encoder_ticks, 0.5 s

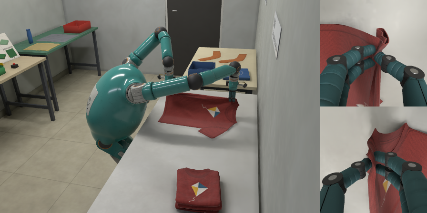R joints 128 56 -93 52 -67 85 -35, 682 -231 136, 7 13 -99, -52 -84 -14, 0, tips 0 -10 146, 12 7 147, -12 7 147. L joints 160 40 -100 121 -58 70 157, 329 -7 135, 8 11 -99, 56 82 14, 0, tips 0 9 145, 12 -5 147, -12 -4 146. Torso joints 360. Base. Camera -124 -1812 997, 18 87 -46, 97 -22 -4
3508,2680,990,2643,1291,3020,1653,0,0,-10,146,12,7,147,-12,7,147,3870,2501,908,3423,1382,2844,3830,0,0,9,145,12,-5,147,-12,-4,146,360,0,0,2048

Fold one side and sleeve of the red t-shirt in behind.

3544,2715,1000,2654,1304,3028,1704,0,0,16,130,12,-14,136,-12,-14,136,3833,2558,994,3397,1363,2992,3750,0,0,-16,130,12,15,135,-12,15,136,360,0,0,2048
